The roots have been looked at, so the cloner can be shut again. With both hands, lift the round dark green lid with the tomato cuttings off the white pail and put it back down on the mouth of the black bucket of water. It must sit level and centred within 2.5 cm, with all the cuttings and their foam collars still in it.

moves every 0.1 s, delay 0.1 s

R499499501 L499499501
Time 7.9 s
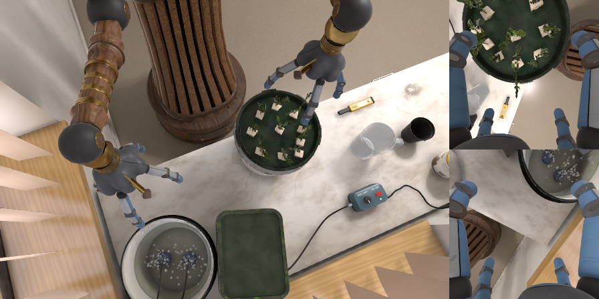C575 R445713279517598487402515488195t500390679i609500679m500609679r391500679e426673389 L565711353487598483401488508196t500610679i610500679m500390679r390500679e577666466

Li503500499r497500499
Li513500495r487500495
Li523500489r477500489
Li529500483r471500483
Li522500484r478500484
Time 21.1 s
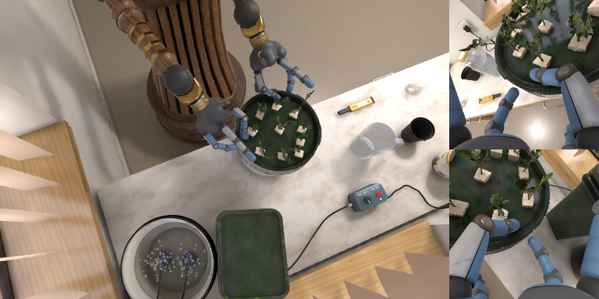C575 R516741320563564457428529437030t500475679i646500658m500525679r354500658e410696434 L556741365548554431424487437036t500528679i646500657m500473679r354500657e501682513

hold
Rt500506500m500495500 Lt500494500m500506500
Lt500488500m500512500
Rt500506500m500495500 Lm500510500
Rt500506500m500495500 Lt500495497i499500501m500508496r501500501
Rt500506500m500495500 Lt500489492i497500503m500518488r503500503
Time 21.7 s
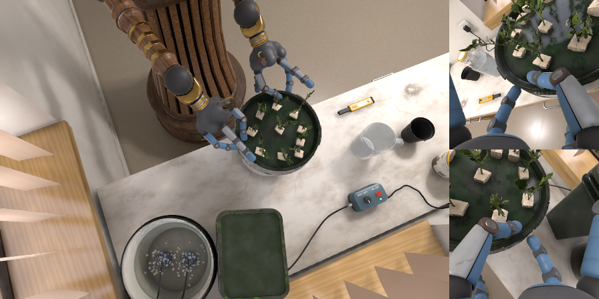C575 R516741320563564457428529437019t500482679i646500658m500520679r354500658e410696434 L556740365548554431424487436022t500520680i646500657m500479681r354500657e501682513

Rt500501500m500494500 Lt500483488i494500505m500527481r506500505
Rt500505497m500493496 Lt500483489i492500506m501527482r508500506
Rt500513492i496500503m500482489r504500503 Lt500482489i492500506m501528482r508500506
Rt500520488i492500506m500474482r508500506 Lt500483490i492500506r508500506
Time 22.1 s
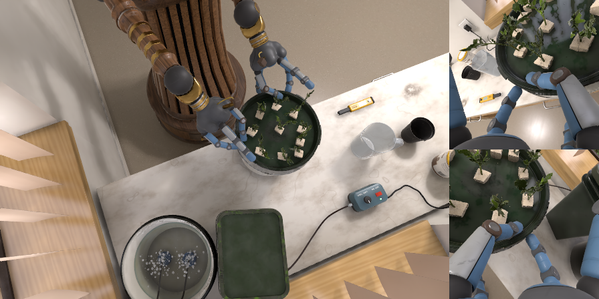C575 R516740320563564457428528437014t500483680i646500658m500518680r354500658e410696434 L556741365549554432425487436019t500518677i640500662m499480678r360500662e501682513

Rt500521487i492500506m500472481r508500506 Li492500505r508500505
Ri492500506r508500506 Li492500505m502527482r508500505
Ri492500506r508500506 Li492500505r508500505
Ri492500505r508500505 Li493500504r507500504
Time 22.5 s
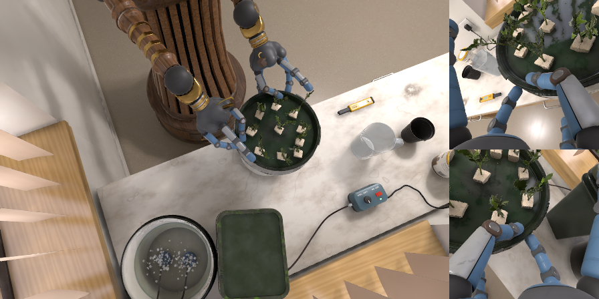C575 R516741320563565457428528437012t500485679i636500665m500517678r364500665e410696434 L556741365549555432425487435018t500518677i629500669m499481678r371500669e500682512

Ri492500505r508500505 Li493500504r507500504
Ri492500505m501472481r508500505 Li493500504r507500504
R500498501i492500505r508500505 L498499501
R500496501i491500505r509500505 L498497501i494500503m503528482r506500503
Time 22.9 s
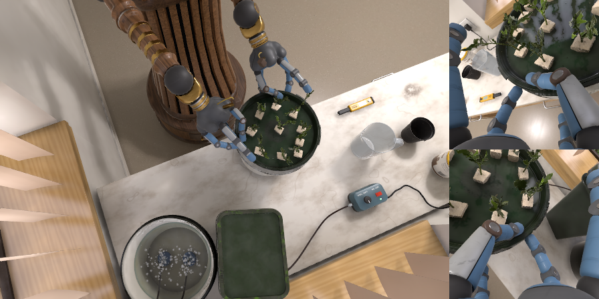C575 R516741320563565457428528437012t500485679i627500671m500517678r373500671e410696434 L556741365549555432425487435018t500518677i622500674m499481678r378500674e500682512

R500492501i492500504r508500504 L498492501
R500487502 L498486501
R500480502 L499479501
R501472501 L499472501t500483490m502526483r501500501e510499507
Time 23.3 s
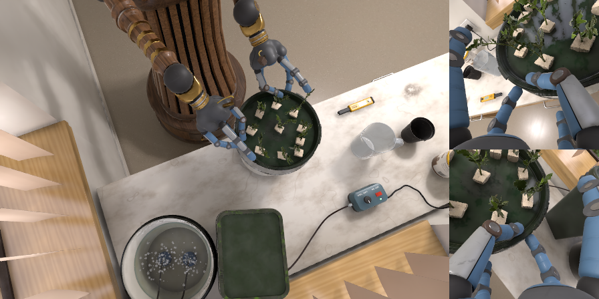C575 R516736320563565457427528437011t500485679i617500676m499516678r383500676e410696434 L556736365549555432425487435017t500517677i616500676m498482678r384500676e501681514

R501466501500499499500 L498467501
R501462502 L499463500
R501461502 L499461500
R501463501i498500501m502473482r502500501 L498463500
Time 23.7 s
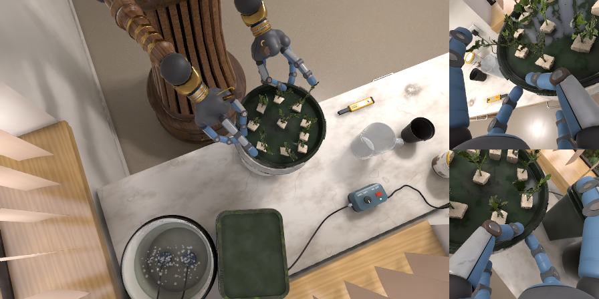C575 R516722320563564456427528437011t500485679i617500677m499516678r383500676e411696433 L556722365549555432425487435016t500517677i616500676m498481678r384500677e503681515

R501469501 L498469500e508501502
R501477501 L499476500
R501486502 L499485500
R501493502
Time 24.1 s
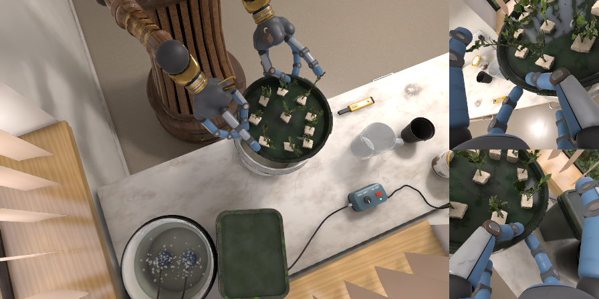C575 R516710320563564456427528437011t500485679i616500677m499516678r384500677e413696430 L556710365549555432425487435016t500517677i616500676m498482678r385500677e504682515

hold
L498498501
hold
R498496499 L496496497
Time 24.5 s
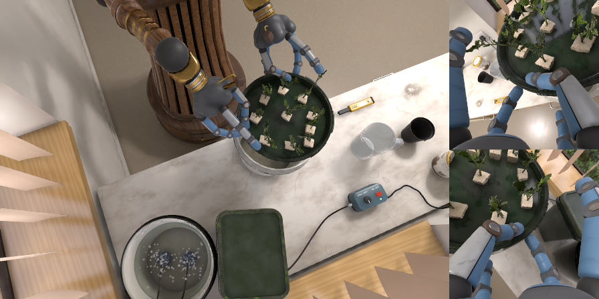C575 R516709320563564456428528437011t500485679i615500677m499516678r385500677e413696430 L556710365549555432425487435016t500517677i616500676m498482678r385500677e504682515

R493491494 L493491492
R487486487500500499500 L488485485500503500500
R481483480500501499500 L482482477500504500500
R474484474500502499500 L476484469499504500500
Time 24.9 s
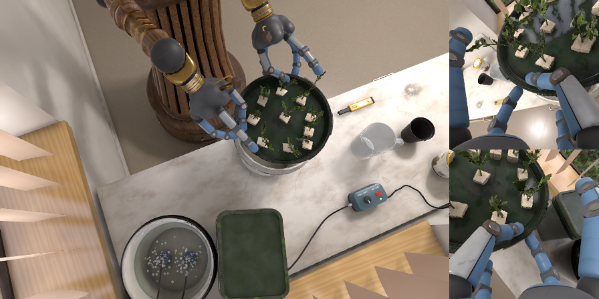C575 R513706317563564456427528438011t500485679i615500677m499516678r385500677e414696429 L553706361548555432424487436016t500517677i616500676m498482678r385500677e505684511

R468489469500502499500 L472488463499505500500
R466494465500502499500 L469492459499505500500
R465497464500503499500 L468497458499505500500e518516457
R465498465500503499500 L468499459500506500500
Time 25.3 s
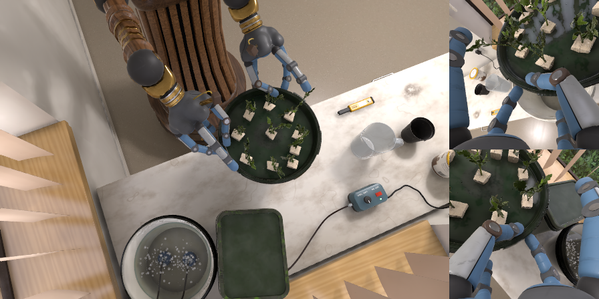C575 R498701301561564453424529441011t500485679i615500677m499516678r385500677e417697421 L540701343545554429421487440016t500517677i616500676m498482678r385500677e512693490

R465499465500503500500 L468499459500506500500
R465499465500503500500 L469498459499505500500
R466499465500502499500 L469499459499505501500
R466499465500502499500 L469499459500506501500
